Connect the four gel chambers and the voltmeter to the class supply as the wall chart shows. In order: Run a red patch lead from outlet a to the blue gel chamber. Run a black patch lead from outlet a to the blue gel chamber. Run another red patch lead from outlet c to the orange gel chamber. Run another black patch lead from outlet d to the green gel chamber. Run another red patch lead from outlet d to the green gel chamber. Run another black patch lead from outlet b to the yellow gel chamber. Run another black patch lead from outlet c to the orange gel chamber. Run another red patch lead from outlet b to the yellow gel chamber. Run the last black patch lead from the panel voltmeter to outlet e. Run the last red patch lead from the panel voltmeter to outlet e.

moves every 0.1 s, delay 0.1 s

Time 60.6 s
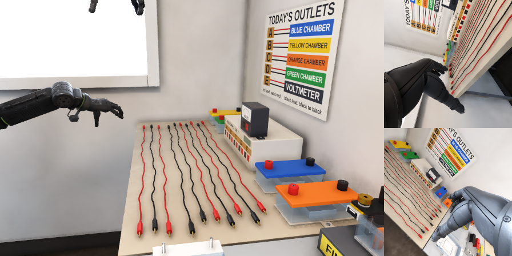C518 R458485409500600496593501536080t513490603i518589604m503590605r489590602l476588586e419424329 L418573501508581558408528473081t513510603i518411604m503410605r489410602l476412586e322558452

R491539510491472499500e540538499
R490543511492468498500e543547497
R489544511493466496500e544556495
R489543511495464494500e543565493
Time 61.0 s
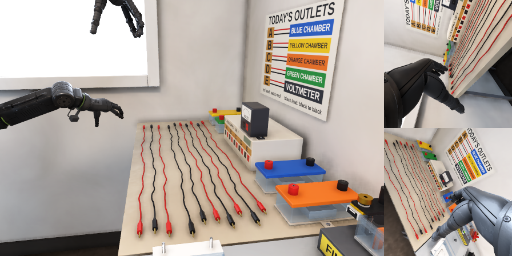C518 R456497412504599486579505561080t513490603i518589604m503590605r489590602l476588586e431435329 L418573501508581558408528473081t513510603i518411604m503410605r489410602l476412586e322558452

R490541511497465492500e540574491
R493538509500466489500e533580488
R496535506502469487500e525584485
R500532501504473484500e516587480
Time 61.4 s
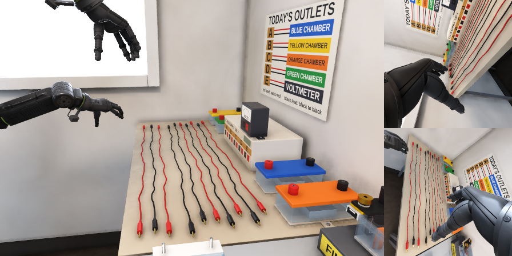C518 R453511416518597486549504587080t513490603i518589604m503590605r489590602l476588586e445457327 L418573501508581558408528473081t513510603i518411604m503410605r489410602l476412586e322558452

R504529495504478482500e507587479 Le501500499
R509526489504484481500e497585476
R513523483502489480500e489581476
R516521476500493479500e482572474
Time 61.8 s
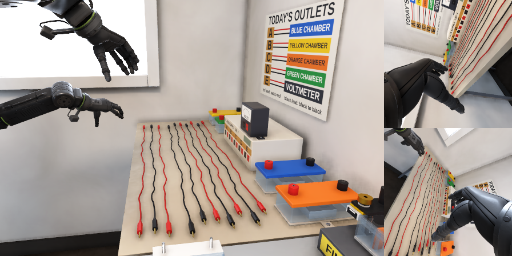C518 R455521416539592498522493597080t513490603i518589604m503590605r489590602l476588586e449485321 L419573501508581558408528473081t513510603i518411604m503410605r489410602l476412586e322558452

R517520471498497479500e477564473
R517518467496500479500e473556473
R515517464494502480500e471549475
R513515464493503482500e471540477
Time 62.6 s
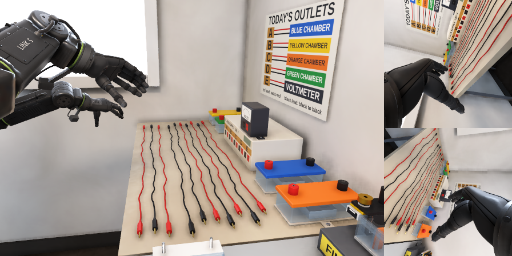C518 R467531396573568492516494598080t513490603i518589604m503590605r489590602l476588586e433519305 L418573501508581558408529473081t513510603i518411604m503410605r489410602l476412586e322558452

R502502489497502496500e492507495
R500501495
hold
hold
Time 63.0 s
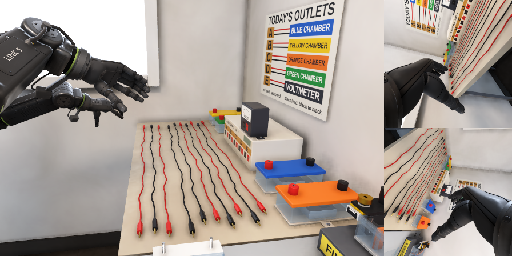C518 R468532391576563487519497598080t513490603i518589604m503590605r489590602l476588586e429522302 L418573501508581558408528473081t513510603i518411604m503410605r489410602l476412586e322558452

hold
R499499500
hold
R498498500
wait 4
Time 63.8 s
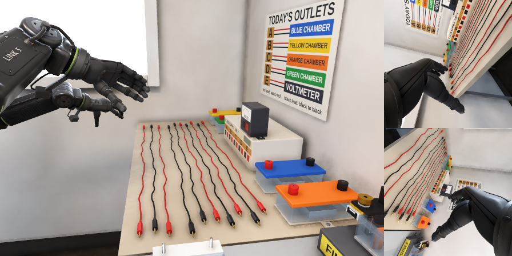C518 R468532391576563487519498598080t513490603i518589604m503590605r489590602l476588586e429522302 L418573501508581558408528473081t513510603i518411604m503410605r489410602l476412586e322558451

R499499501501500500500
R500499504504501500500e497509504
R502499508509503500500e492520508
R504500510514506500500e484532513
R507502509519510501500e475543517
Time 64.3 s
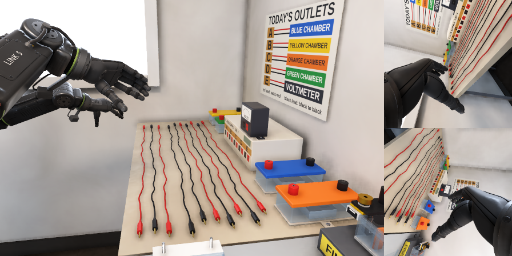C518 R468532393576564489521492597080t513490603i518589604m503590605r489590602l476588586e429525303 L418573501508581558408528473081t513510603i518411604m503410605r489410602l476412586e322559452

R510506502523515501500e462552520
R514513490525521503500e449557522
R517524474524528504500e436558524
R517537455521534506500e423554524
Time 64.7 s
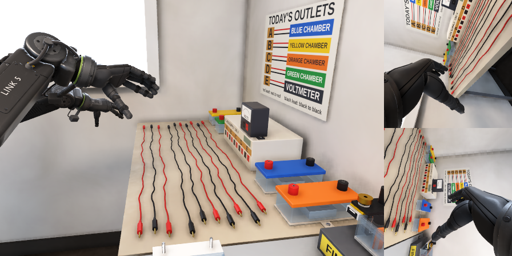C518 R472534393573569493538469587080t513490603i518589604m503590605r489590602l476588586e418540309 L418573501508581558408528473081t513510603i518411604m503410605r489410602l476412586e322559452

R512551437516538507500e414546523
R502561422511540508500e409536521
R491567413505539509500e410525519
R480567412500536510500e416514518
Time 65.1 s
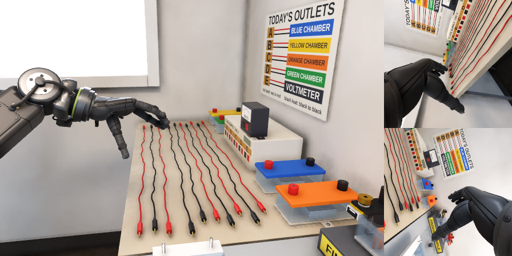C518 R476551373560577480571459557080t513490603i518589604m503590605r489590602l476588586e392556316 L418573501508581558408528473081t513510603i518411604m503410605r489410602l476412586e322558452

R473560419496531510500e428506516
R472547434494524508500e444501513
R478531455495516506500e463499509
R486517475496509503500
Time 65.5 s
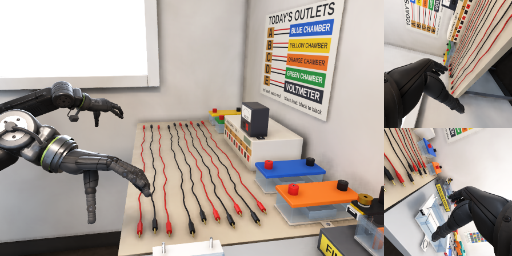C518 R468569347542581460590469532080t513490603i518589604m503590605r489590602l476588586e368559320 L418573501508581558408529473081t513510603i518411604m503410605r489410602l476412586e322559452

hold
hold
hold
hold
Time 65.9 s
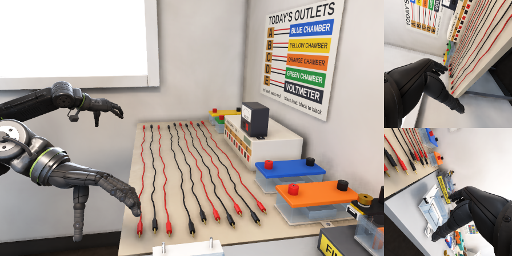C518 R465572343539581456592471528080t513490603i518589604m503590605r489590602l476588586e362559322 L418573501508581558408528473081t513510603i518411604m503410605r489410602l476412586e322558452

hold
B503503499
B510508498
B517514496
B524520495
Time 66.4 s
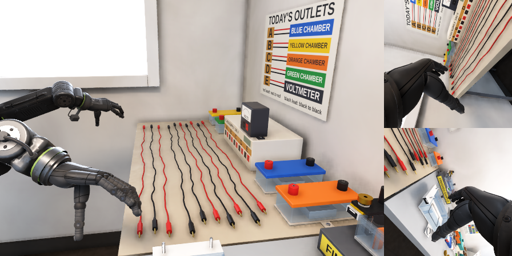C518 R466572344539581456592471527080t513490603i518589604m503590605r489590602l476588586e364559324 L419572502508581558408529473081t513510603i518411604m503410605r489410602l476412586e324558454

B531526493
B537530492
B542534491
B546538490
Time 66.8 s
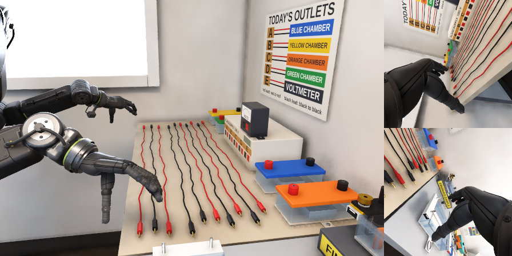C518 R475572356538581455592471526080t513490603i518589604m503590605r489590602l476588586e372559337 L431573515509581558408529475081t513510603i518411604m503410605r489410602l476412586e335558468

B549540489
B551542488
B552543488
B552543488
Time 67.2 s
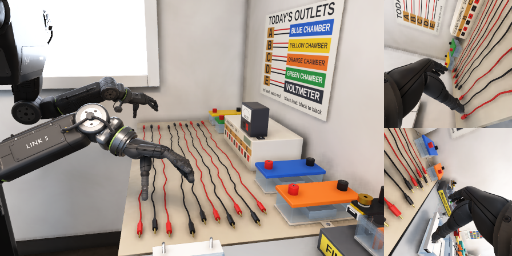C518 R489572374536581454593471523080t513490603i518589604m503590605r489590602l476588586e386559359 L451573534511581557407529478081t513510603i518411604m503410605r489410602l476412586e353558491

B552542488
B550541489
B546538490
B542535491
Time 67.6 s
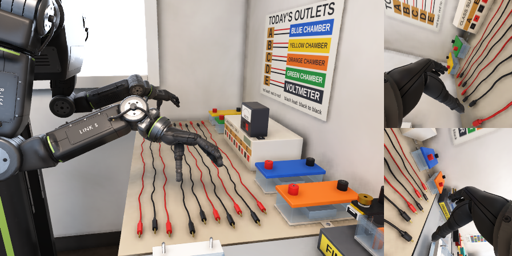C518 R506572394534581453594471519080t513490603i518589604m503590605r489590602l476588586e401559382 L473573555513581557406528481081t513510603i518411604m503410605r489410602l476412586e373558515

B537531491
B531526492
B525521494
B519515496
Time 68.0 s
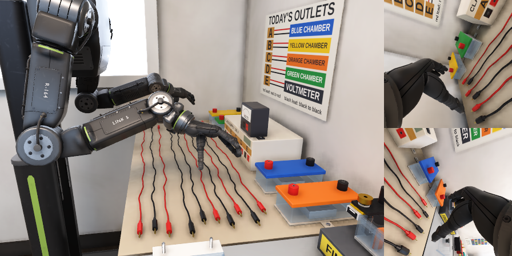C518 R518572407533581452594472517080t513490603i518589604m503590605r489590602l476588586e413559398 L490573570515581556405528484081t513510603i518411604m503410605r489410602l476412586e388558532

B511509498
hold
hold
R498499498
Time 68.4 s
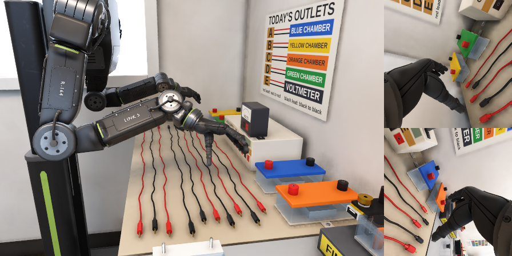C518 R522572412533581451595472516080t513490603i518589604m503590605r489590602l476588586e417559403 L496573574515581556405528484081t513510603i518411604m503410605r489410602l476412586e393558537

hold
hold
hold
hold
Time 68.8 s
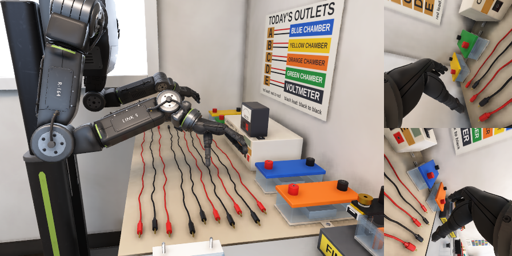C518 R522572411533581452594471516080t513490603i518589604m503590605r489590602l476588586e417559403 L495573574515581556405529484081t513510603i518411604m503410605r489410602l476412586e394558537

hold
hold
Lm500501500
Li498500500m500516499r500509501l500502501
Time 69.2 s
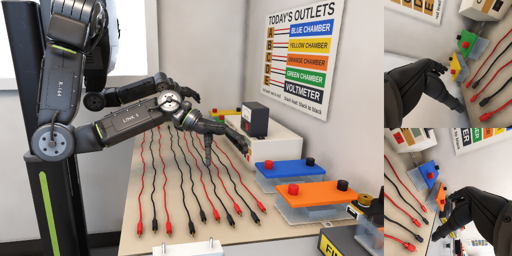C518 R522572411533581452594471516080t513490603i518589604m503590605r489590602l476588586e417559403 L495573574515581556405529484081t513510603i518411604m503410605r489410602l476412586e394558537

Li497500500m500537488r500536496l502520506
Li496500500m501547468r502554473l505545497
Li497500500m502535463r502544457l506551473
Lr502520462l503532461
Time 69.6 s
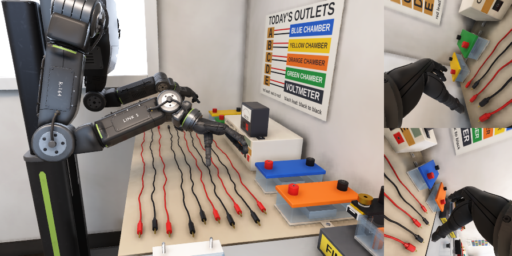C518 R522572411533581452594471516080t513490603i518589604m503590605r489590602l476588586e417559403 L495573574515581556405528484068t513510603i515411604m504448592r489447596l478435591e394558537

Lm501504489l502510471
Lm500501495l500500486
Lm500500496r500499496
Rm500498500 Ll500499498
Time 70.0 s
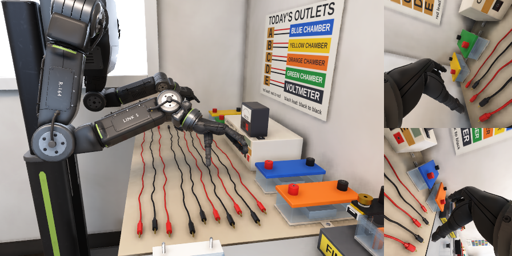C518 R522572411533581452594471516080t513490603i518589604m503590605r489590602l476588586e417559403 L495573574515581556405528484060t513511603i513411604m505464566r491467559l482468553e394558537

Ri498500500m500484499r500491501l500498501 Ll500500499
Ri497500500m500463488r500464495l502480506
Ri496500500m501454468r502446473l505455497
Ri497500500m502465463r502457456l506449473
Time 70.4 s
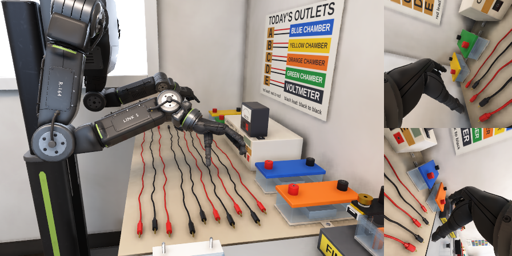C518 R522572411533581452594471516077t513490603i516589604m503571603r489576603l477582589e417559403 L495573574515581556405528484061t513511603i513411604m505464563r491466556l482467551e394558537

Rm501485473l504468460
Rm501496489l501490469
Rm500499494l500500488
Ri500499500r500501496l500500496
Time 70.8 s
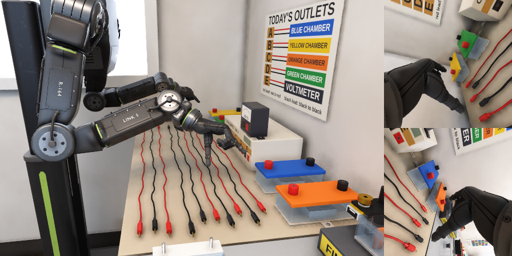C518 R522572411533581452594471516060t513489603i513589604m505537566r491533560l482532554e417559403 L495573574515581556405528484061t513511603i513411604m505464563r491466556l482467550e394558537

R504499494498500501500t500506501i500494501m500500497 L502499507502500501500t500494501i500505501
R510498485495501503500t500511501i500489501 L505498517505500503500t500489501i500511501
R522507482490502506500t500512501i500489500r500500499 L514506527510500507500t500488501i500512501
R535522485486502509500t500513500 L526519533514499511500t500487500i500513500
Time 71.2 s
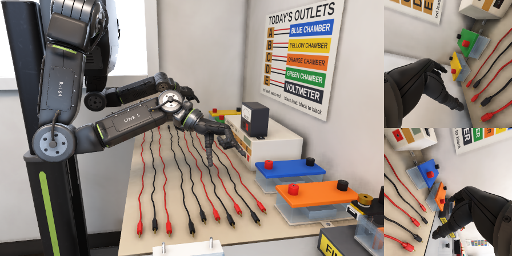C518 R523572409532581450595473516051t513495604i513581606m505537562r491534556l482532551e419559402 L496573576514580558405528485052t513505604i513417605m505464563r491466556l482467550e395559538

R543535492482502511500t500512500i500492499 L536532534516498515500t500488500i500513500
R546540499480501511500t500512500i500489500 L542539532515497518500t500487500i500512500
R539540504482500510500t500512500i500488500 L539539526513497517500t500488500i500512500
R529536505486500508500t500510500i500488500 L529537518509498513500t500490500i500512500
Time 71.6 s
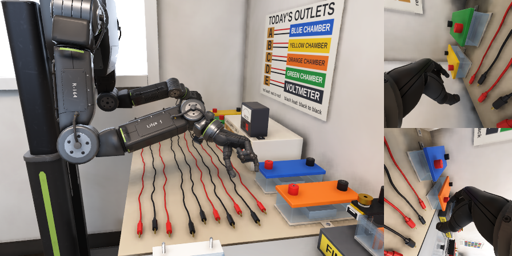C518 R535581405522573435598486517029t513510605i513568605m505537562r491534556l482532550e433560405 L505581587501571570402515486028t513490605i513433605m505464563r491466556l482467550e408560543

R518528505491500505500t500508500i500495500e525499509 L518528511506499508500t500492500i500505500
R509519503i500495500e516498501 L509519505503499504500t500498500i500505500
R504511501497499501500t500503500i500496500e510498497 L504510502t500497500
Rt500500499i500499500e505498497 Lt500495499i500506499
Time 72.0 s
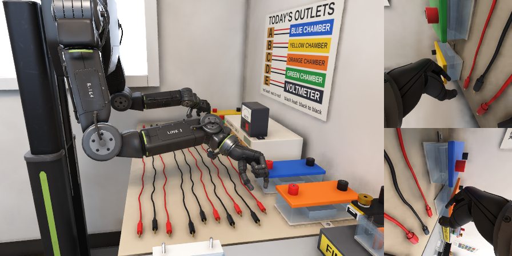C518 R543591407516565426598496518014t513521605i513558606m505537562r491534556l482532550e443560408 L513591593491565576401504485014t513480605i513443605m505464563r491466556l482467550e420560544

Rt501514496i501486496m500500499r500500498l501501499 L501502500t502479494i503520493m500500498r500500498l501499498
Rt499502500i499499500m500500501r500500499 Lt500496499i500504499m500500499r500500499l501500500
Rt500509498i501490497m500500499r500500499 Lt501488496i501511496m500500498r500500498l501500499
Rt502518493i503482492m500500497r500500498l500500498 Lt499509502i498489503m500500501r500500501l500500501
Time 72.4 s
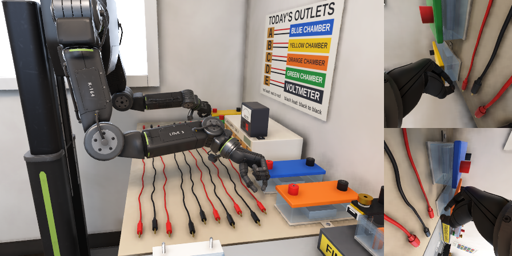C518 R544593407517564425598497519001t513529603i514549604m505537562r491534555l482533550e444560408 L514593593491564576401504484000t514467602i515457602m505464561r491466555l482467549e421560544

Rt500496501i499504501m500500501r500500501l500500501
Ri498511504m500500502
Rm500500502l500500501 Li499496501
Lt500501501
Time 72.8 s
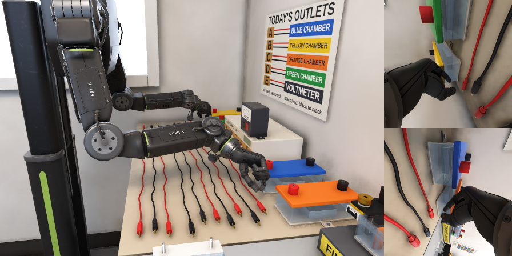C518 R544593407517564425598497519002t513528603i514550605m505536562r492534555l482533550e444560408 L514593593491564576401504485007t513475604i513447605m505464562r492466555l482467550e421560544

R499502500i499502500 L499502499
R499513500500501500500 L498512499
R499523500 L498522499500499501500
R499527501 L498525499
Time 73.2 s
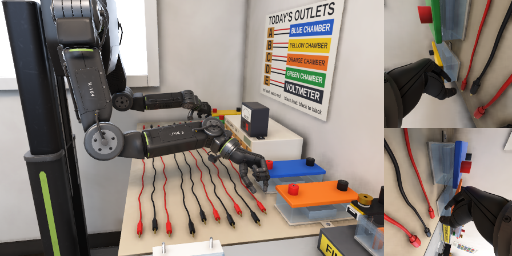C518 R544594407517564425598497519009t513524604i513554606m505537563r491534556l482533550e444560408 L513594593491564576401504485009t513476605i513446605m505464562r492466555l482467550e421560543

R499523500500501500500e505499499 L499522499
R499515500e505499497 L499514499
R499508499 L499508500
R499504500
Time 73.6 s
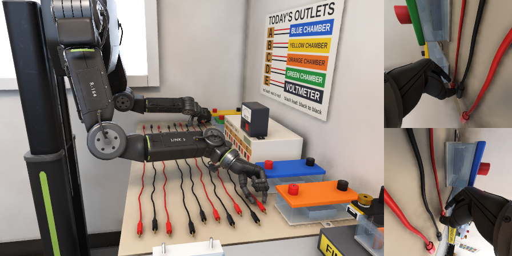C518 R544602407516564425598497518009t513524604i513555606m505537563r491534556l482533550e445560409 L513601593489564576401503484009t513476605i513446605m505464562r492466555l482467550e422560542

hold
R499501500 L499501500
hold
Lt501501500
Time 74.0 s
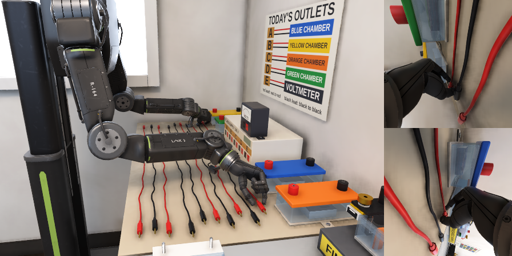C518 R544603407516564425598497518009t511524604i513555606m505537563r491534556l482533550e446560408 L513602593489564576401503484008t512475605i513446605m505464562r492466555l482467550e423560542

Rt502500501
Lt502501500
Rt503500501
Rt503500500
Rt503502500i500498500
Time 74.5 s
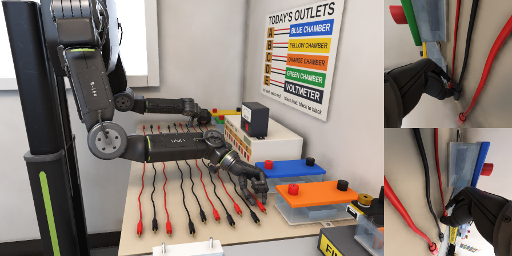C518 R544603407516564425598497518009t511524605i513555606m505537563r491534556l482533550e446560408 L513602593489564576401503484008t511475604i513446605m505464562r492466555l482467550e423560542

Rt502507500i501494500 Lt502496500i501505500
R499500498t502506500 Lt501496500
R499500497 L500499500t501496500i500505500
Rt501506498i501492498m500500499r500500499 Lt501496500i501505500
Rt502510497i502488496m500500497r500500497l500500498 Lt501498500i501504499
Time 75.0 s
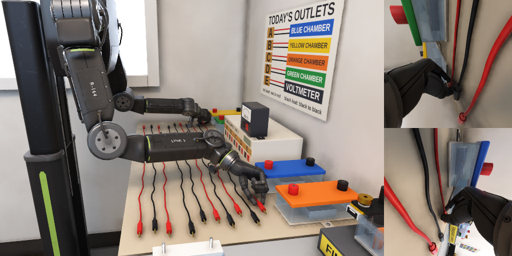C518 R544602407516564425598497518002t512529605i513551606m505537563r491534556l482533550e446560408 L513602593489564576401503484003t512472604i513449606m505464562r492466555l482467550e423560542

Rt502512496i502486495 Lt501494498i501508497m500500499r500500499l500500499
R499498499m500500497l501500498 L499498500t501489497i502512496m500500497r500500497l500500498
R499495499m500500497r500500498l501501498 L499495500t501490497l501500498
R499494499t501509497i501491497r500500498 L499493500t501494499i501505499m500500497l501500498
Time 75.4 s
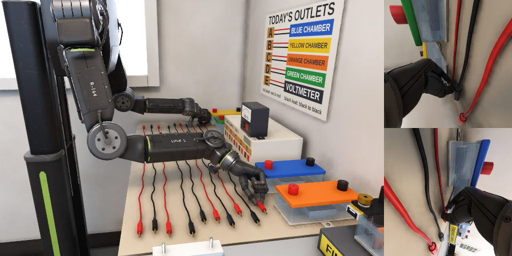C518 R544602406516564425598497518000t512532604i513547605m505537560r492534553l482533548e446560408 L513602593489564576401503484000t512469604i514453605m505463561r492466554l482467549e423560542

Rt501506498i501495498m500500497r500500498l500500498 Lt501496499i501504499m500500497r500500498l501500498
Rt501505499i501496499r500500498l500500498 Lr500500498l500500498
Rr500501498 Li500505498m500500498
Lr500499499l500499499
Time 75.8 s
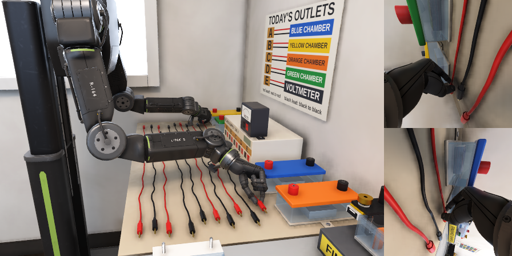C518 R544601406516564425598497518000t512531604i514548605m505537556r492534551l482534545e445560408 L513601593489564576401503484000t513469604i514453605m505463558r492466552l482467547e422560542

Rt500504498
Rt505511497i501495499
Rt506512496l500500501
hold
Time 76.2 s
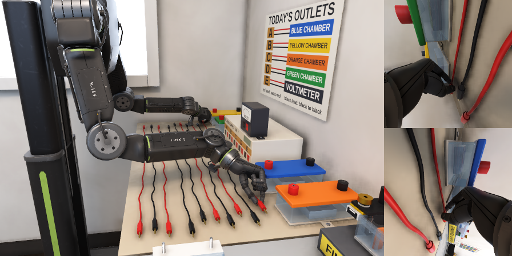C518 R544601406516564425598497518000t513532604i514549606m505537556r492535549l482534545e445560408 L513601593489564576401503484000t513470604i514453605m505463557r492466551l482466546e422560542

Rt503507497i501492497
hold
Rt500505498
hold
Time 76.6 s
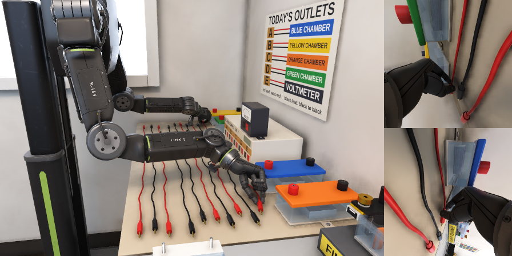C518 R544601406516564425598497518000t518534604i514550606m505537556r492535549l482534545e445560408 L513601593489564576401503484000t513470604i514453605m505463557r492466551l482466546e422560542

hold
hold
hold
Lt504492498i501504498r500500499
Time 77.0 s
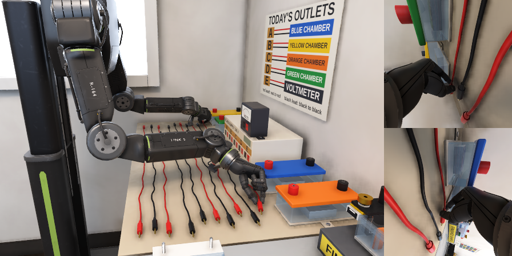C518 R544601406516564425598497518000t518534604i514549606m505537556r492535549l482534545e445560408 L513601593489564576401503484000t513470604i514453605m505463557r492466551l482466546e422560542

Lt506489496i502505498
hold
Lt503492497i501507498
hold
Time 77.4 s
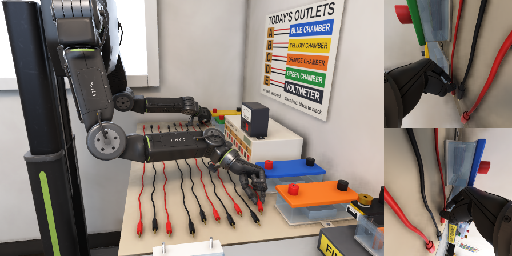C518 R544601406516564425598497518000t518534604i514549606m505537556r492535549l482534545e445560408 L513601593489564576401503484000t518467604i515451605m505463557r492466550l482466546e422560542

Lt499494498
Lt497494498
hold
hold
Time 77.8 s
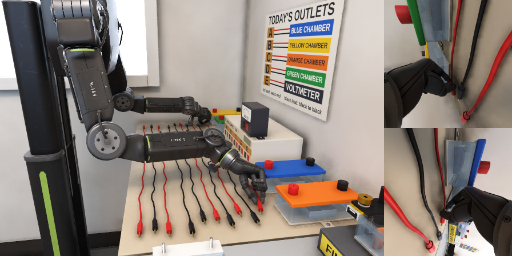C518 R544601406516564425598497518000t518534604i514549606m505537556r492535549l482534545e445560408 L513601593489564576401503484000t516467604i514452605m505463557r492466550l482466546e422560542

hold
R499490500502500499500 L498487497499503501500t501494498
R499481501505500498500 L496475493497506504500t502494498
R498475501510501496500t499506498 L494468488495511507500t503494498
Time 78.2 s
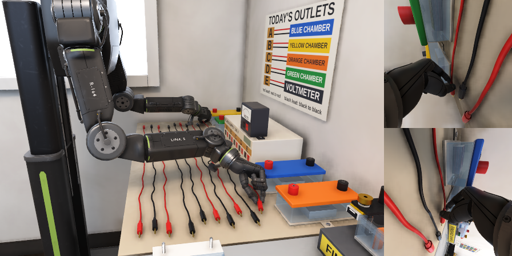C518 R544600406516565426598496518000t518534604i514549606m505537556r492535549l482534545e445560408 L513599592490565576401502485000t516468604i514452605m505463557r492466550l482466546e422560542

R498474500513501494500t498506498 L492468482492515509500
R497476500516501493500 L491472477491518510500
R497477500517501493500t498507498 L490475473490520511500t499494498
R497477501518501493500 L490479471489521510500
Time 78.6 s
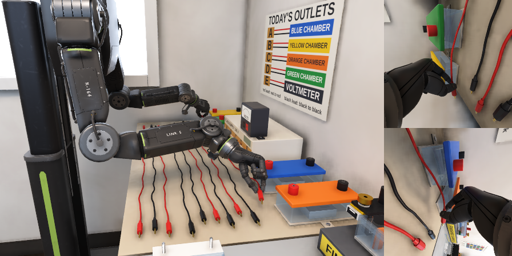C518 R543592407519574436598488515000t517534604i514549606m505537556r492535549l482534545e442560405 L511589586496570571400492502000t518468604i514452605m505463557r492466550l482466546e417559548

R497477502518501493500 L489481469488521510500
R497476502519501493500 L489484468488521509500
R496476503519501494500 L489485467488521508500
R496476503519501494500 L490487466488521507500
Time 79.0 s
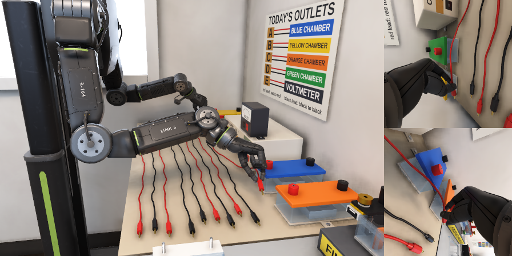C518 R543585408525585453597478511000t516534604i514549606m505537556r492535549l482534545e439560403 L508583576504578562405483526000t518468604i514452605m505463557r492466550l482466546e412556556

R496476503518501494500 L490488465487521506500
R496476504519501495500 L491489463487521504500
R496476505519501495500 L492490462487521502500
R497475505519501495500 L493492461488522500500
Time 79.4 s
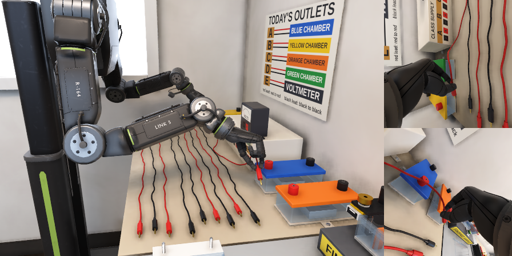C518 R542577410530591471595470504000t516534604i514549606m505537556r492535549l482534545e436559401 L506580564512586549415483550000t518468604i514452605m505463557r492466550l482466546e410553561

R497475506519501496500 L494493460489522498500
R497474507519501496500e500499495 L496495459490522495500
R498474508519501497500e502499496 L498496459491522493500
R499474509519501498500e504500499 L501498460493522491500
